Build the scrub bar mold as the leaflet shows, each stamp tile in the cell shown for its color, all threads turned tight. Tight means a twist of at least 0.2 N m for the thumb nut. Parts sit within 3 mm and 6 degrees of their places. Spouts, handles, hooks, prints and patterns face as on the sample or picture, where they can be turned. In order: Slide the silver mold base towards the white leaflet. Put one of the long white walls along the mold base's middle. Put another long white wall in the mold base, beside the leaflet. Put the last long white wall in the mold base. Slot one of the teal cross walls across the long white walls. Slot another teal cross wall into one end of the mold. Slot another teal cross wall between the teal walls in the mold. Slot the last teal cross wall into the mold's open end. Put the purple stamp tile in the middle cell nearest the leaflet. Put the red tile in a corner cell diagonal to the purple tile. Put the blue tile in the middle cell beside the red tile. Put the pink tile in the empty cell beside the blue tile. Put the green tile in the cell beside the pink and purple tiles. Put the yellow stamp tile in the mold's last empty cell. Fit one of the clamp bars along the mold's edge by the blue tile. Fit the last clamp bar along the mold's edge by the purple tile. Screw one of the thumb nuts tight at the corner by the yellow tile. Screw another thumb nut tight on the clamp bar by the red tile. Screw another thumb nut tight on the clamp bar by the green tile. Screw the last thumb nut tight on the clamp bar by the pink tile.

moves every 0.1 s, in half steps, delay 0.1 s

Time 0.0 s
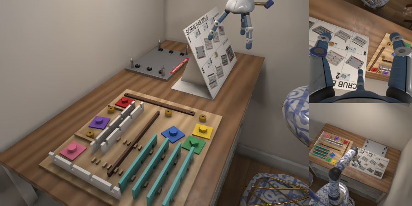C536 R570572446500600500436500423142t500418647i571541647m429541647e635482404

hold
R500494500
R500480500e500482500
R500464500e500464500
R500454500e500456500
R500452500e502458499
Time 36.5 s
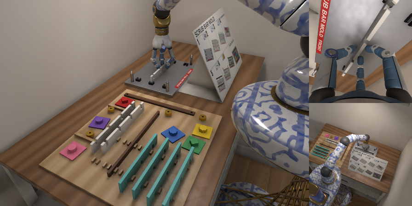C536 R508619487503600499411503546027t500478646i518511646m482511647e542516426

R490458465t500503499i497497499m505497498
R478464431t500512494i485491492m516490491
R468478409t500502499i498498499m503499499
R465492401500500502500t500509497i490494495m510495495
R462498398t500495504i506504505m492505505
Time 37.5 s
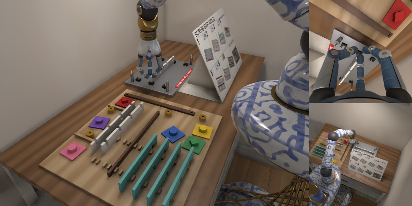C536 R493610445501600500411501546016t500483646i514508646m486508646e538498399

R462500398500500502500
R462502398
R464502398
R464502398
R464504400498498500500e493506444
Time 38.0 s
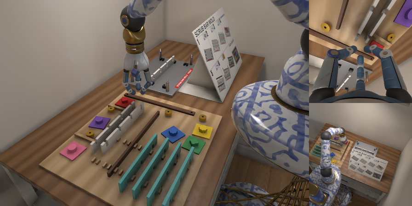C536 R483610416501600500411500546021t500481647i516509647m484509646e536495383

R465506403e494510446
R470508417499500502500e493512454
R476510434e494512464
R484512457e493512479
R490512476e496510491
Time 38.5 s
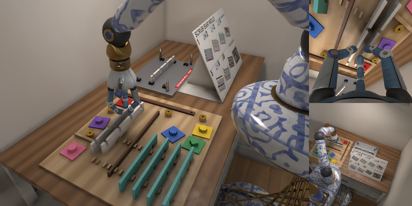C536 R474612392500600500411500546021t500481647i516509647m484509646e534498369

R497508488e497506497
hold
hold
hold
R500500500
R500502500
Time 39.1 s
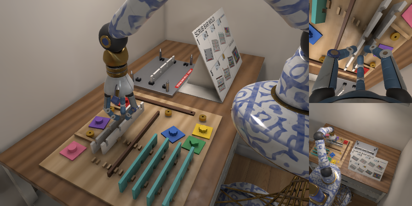C536 R473614388500600499411500546021t500481647i516509647m484509646e533500367

R498510499502500500500
R496520499
R498520499
R498516500
R500514500
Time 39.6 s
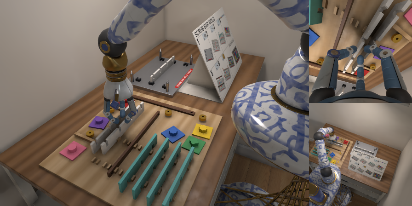C536 R472618388500600500411500546021t500481647i516509647m484509646e532502367

R500512500
R500510500
R500510500
hold
R500502500
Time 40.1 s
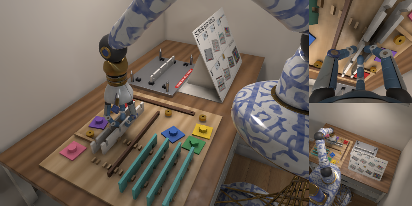C536 R472621388500600500411500546021t500481647i516509647m484509646e530504367

Rt500503500i497499500m502499500
Rt500506500i495498500m504498500
hold
Rt500506500i495497500m504498500
Rt500500499i495497500m504497500
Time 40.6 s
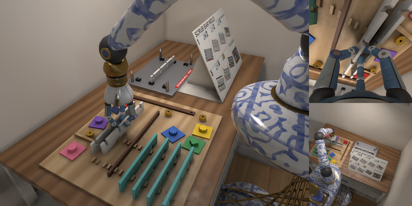C536 R472622388500600500411500546014t500486647i513508647m487508647e530504367

Rt500500499i500499499m505497499
Rm505496499
Rm505496499
Ri501500500
Rm505496499
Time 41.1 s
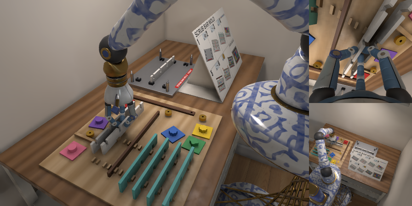C536 R472622388500600500411500546010t500484647i511507646m491506647e530504367

Rm502498499
Rt500513494i486492492m514491490
Rt500523487i474485481m526484478
Rt500530480i469482472m532480468
Rt500528481m529480471
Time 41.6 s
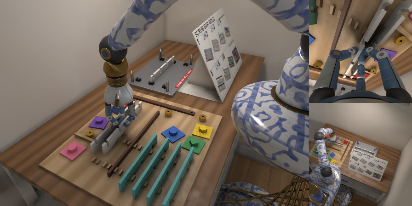C536 R472622388500600500411500546003t500486646i507505644m496505645e530504367

hold
Rm530480471
Rt500527482
hold
R500496500i472483475
R500482500
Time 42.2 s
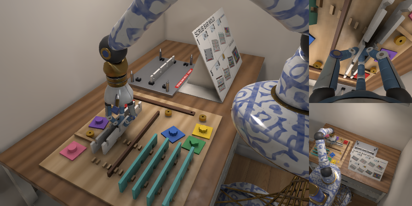C536 R472622388500600500411500546002t500487646i506505644m496505645e530504367

R503464505
R516448525
R527442547
R539452569
R546468584500502498500
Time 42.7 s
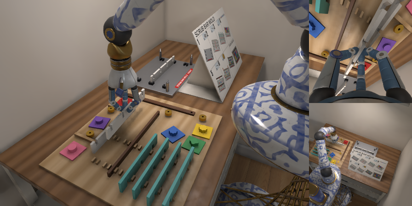C536 R476610396499600500411499546002t500487646i506505644m496505645e535497370

R550480589
R552486591501502498500
R552490591501502498500
R550494591500504498500
R550496591e510496543
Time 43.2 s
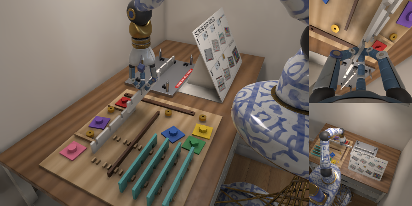C536 R490605421501600500412500548002t500487646i506505644m496505645e541490383

R550498591502502500500
R550498591502502500500
R552498591
R552500591501502498500
R550500589
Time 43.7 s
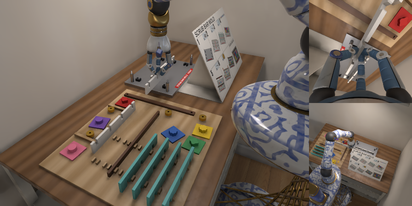C536 R504605446501600500413501549002t500487646i506505644m496505645e544490396

R550498589500502500500
R550498591500504500500
R550506589
R546516582502502500500e503526549
R535530562
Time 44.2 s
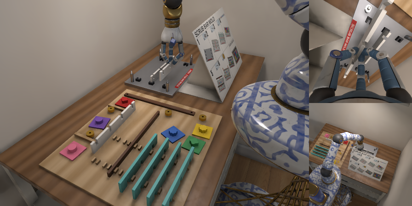C536 R518606471502600500414502551002t500487646i506505644m496505645e548494412

R521540538
R510536518
R503524505
R500512500
hold
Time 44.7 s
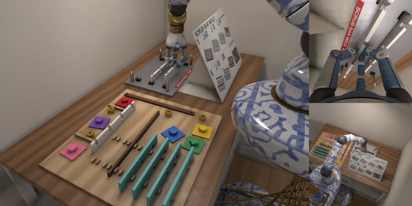C536 R522615479502600500414502552002t500487646i506505644m496505645e547500420

hold
hold
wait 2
R500500500503502497500
R500504500505502495500
R500508498
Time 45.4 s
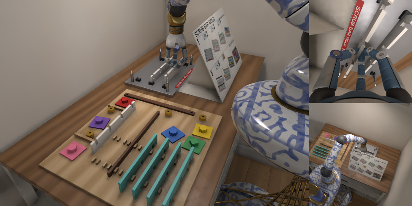C536 R522615479503600502415502552002t500487646i506505644m496505645e546501419

R500510500502500500500
R500510498
R499510496
R500510498498500500500
R500508502
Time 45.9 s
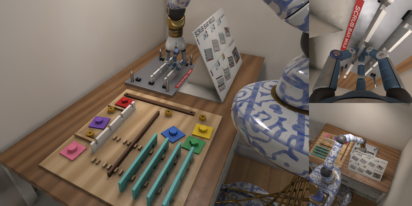C536 R522618478504600503415502552002t500487646i506505644m496505645e545502419

R500508502497500503500
R501508504497500503500
R503506503
R500502500498500500500
hold
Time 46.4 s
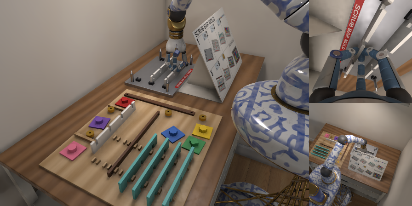C536 R522620479503600500415502552002t500487646i506505644m496505645e545504421

hold
R500498500t500522487i477486481m525483478
Rt500509496i490494494m510493493
R500498500t500499500i500500501m499500500
R500496500t500499500i501501500
Rt500499499i501501499m499501499
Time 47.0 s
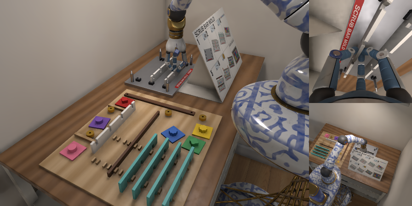C536 R522620479503600500415502552005t500485647i507505645m495506646e545504421

R500496500t500499499i502501499m499501499
R500494500t500496499i504502500m495502500
R500494500t500492500i508504502m489504501
R502492500i508504502m489504501
R500492500t500497501i507503502m491503501
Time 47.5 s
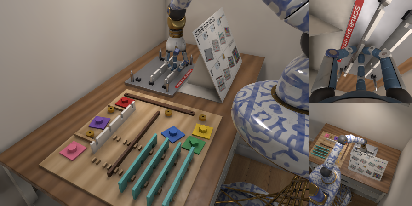C536 R522619479503600500415502552018t500479646i513509645m488509646e546503421

R500494500
hold
Rt500501500
Ri501500500
R500498500
R500484500
R497468495
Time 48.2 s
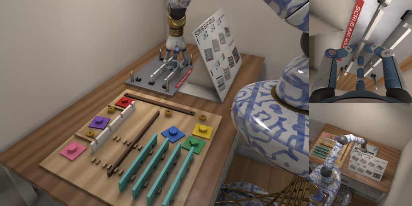C536 R522617479503600500415502552027t500478647i518511646m481511646e546502421

R483460473
R467462448500498500500
R454478428500498500500
R446490420500498500500
R445498416498498500500e481490447
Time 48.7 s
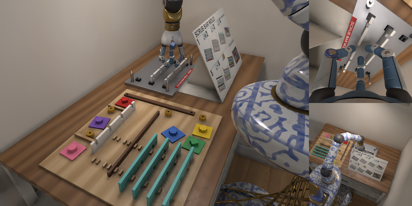C536 R516609468502600500414502552028t500478647i519511646m481511646e546495412

R445500416498498500500e481494447
R445500416500496500500e484494450
R445500416e485496452
R444500417499498502500e485498452
R445500416499498502500
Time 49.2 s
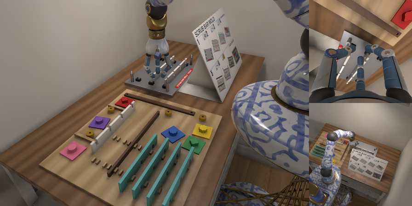C536 R500609445502600501413502549028t500478647i519511646m481511646e541493397

R445500416
R445500416500496500500
R445500416
R445502416499498502500
R446502418499498502500
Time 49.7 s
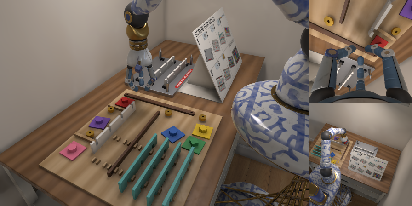C536 R485609421501600501412501547028t500478647i519511646m481511646e537495384

R446504418
R446508418500496500500e481526455
R449510424e482528459
R456512436499498502500e484526469
R468516450499498502500
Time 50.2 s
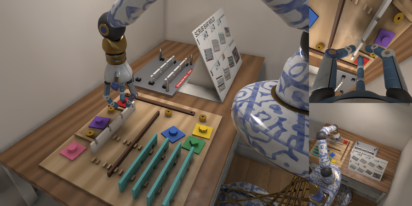C536 R470611398501600501411501545028t500478647i519511646m481511646e532501372

R480516468
R488514484
R497510495
hold
R500498500
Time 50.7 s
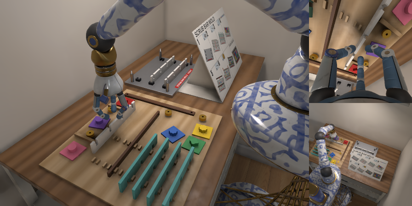C536 R465615390500600500410500545028t500478647i519511646m481511646e529506369

hold
hold
hold
R500512502
R500524502
R500532500
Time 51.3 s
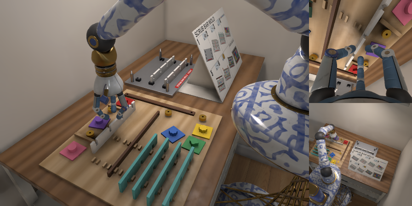C536 R465615390500600500410500544028t500478647i519511646m481511646e529506369

R500534500
R500526500
R500516500
R500508500
hold
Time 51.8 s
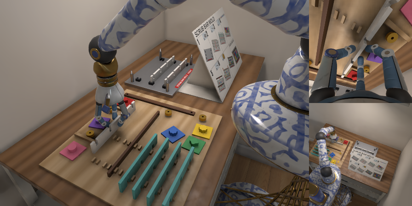C536 R465623391500600500410500544028t500478647i519511646m481511646e527510369

hold
Rt500503500i498499500m502498500
Rt500505500i496498500m504497500
Rt500505500
Rt500505500i496498500m504498500
Rt500505500i496498500m504498500
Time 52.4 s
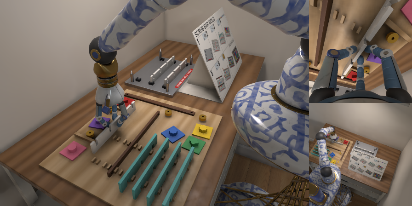C536 R465623391500600500410500544020t500482647i516509647m484509647e526511370

Rt500505500i496498500m504498500
Rt500505500i496497500m504498500
Rt500499500i496497500m500499500
Rt500499499i495497499
Ri494496499
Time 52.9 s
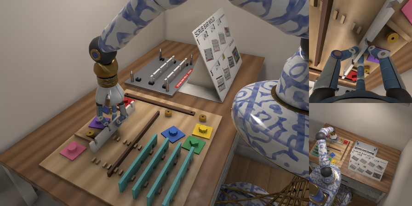C536 R465623391500600500410500544012t500486648i512508647m488508647e526511370

Ri495496499
Ri495496500
Rt500506497i493495495m508496496
Rt500518491i481488485m521489487
Rt500527483i471482472m531483475
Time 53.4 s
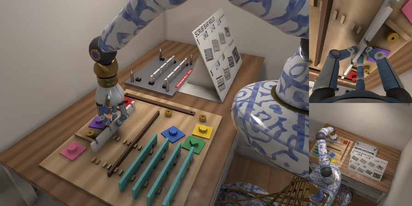C536 R465623391500600500410500544009t500484647i507505647m488506646e526511370

Rt500529481i471481471m529483473
Rm528483474
Rt500527483i471481471m528483475
hold
hold
